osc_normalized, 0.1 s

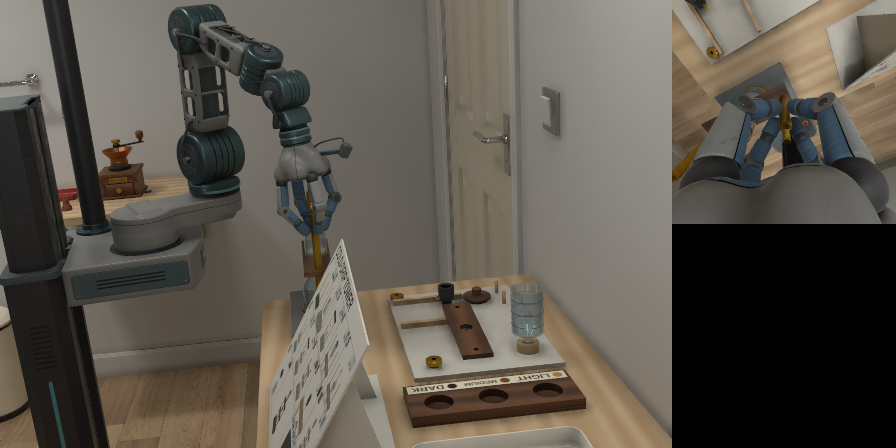R 390 -215 240, 10 -11 -99, -98 -21 -7, 17, tips 0 -17 157, 19 0 157, 0 18 158, -18 0 157. Base. Camera 177 -1686 692, 16 94 -29, 98 -20 -8

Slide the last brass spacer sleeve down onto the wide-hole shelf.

[-0.001, 0.001, 0.043, 0.000, 0.000, 0.000, 0.56, 0.000, 0.000, 0.000, -0.006, 0.000, 0.000, 0.000, -0.007, 0.000, 0.006, 0.000, 0.000, 0.000, 0.000, 0.000]
